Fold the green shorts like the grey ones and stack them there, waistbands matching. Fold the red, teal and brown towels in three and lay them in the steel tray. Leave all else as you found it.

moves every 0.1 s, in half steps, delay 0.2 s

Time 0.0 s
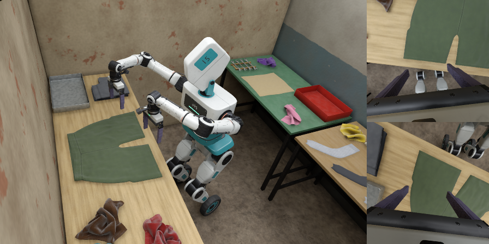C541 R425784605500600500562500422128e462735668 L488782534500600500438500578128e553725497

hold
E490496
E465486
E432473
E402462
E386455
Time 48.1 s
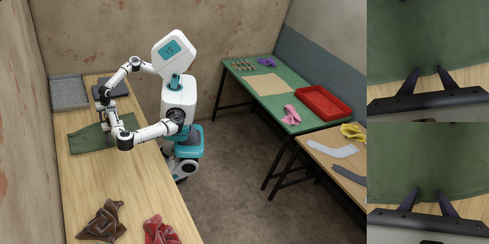C541 R405833607500600500408500461062e445745667 L426833558500600500592501539062e457754491

hold
R500504500
hold
R500504500502500500493 L500502500500500498493
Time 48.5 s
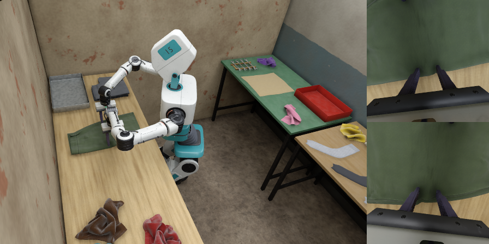C541 R405833607500600500408499461055e445744667 L426833558499600500592501539055e457754491

hold
hold
hold
R500504502500500498492 L500504500500500500493
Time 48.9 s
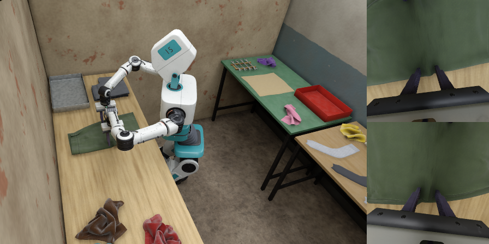C541 R405833607500600500408500461049e445744667 L426833558500600500592500539048e457754491

hold
R500504500500500500500 L502502500
hold
R500504502500500500493 L502502500500500498492
hold
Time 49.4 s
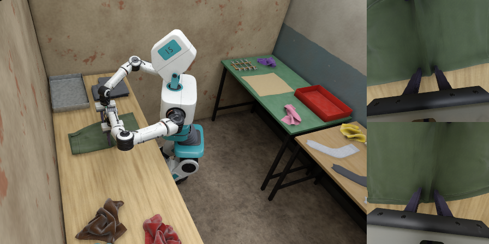C541 R405833607500600500408500461041e445744667 L426833558499600500592501539041e457754491

hold
L500504500
R500504500500500500492 L500504500500500500493
hold
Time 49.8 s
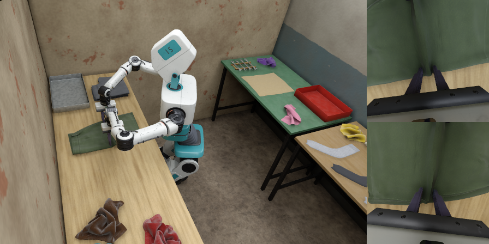C541 R405833607500600500408500461034e445744667 L426833558500600500592500539033e457754491

hold
hold
R500504500500500500493 L502504500500500498492
hold
hold
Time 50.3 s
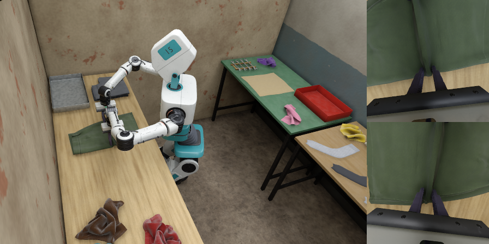C541 R405833607500600500408500461027e445744667 L426833558499600500592501539027e457754491

hold
R500504502500500500492 L502504500500500500493
hold
hold
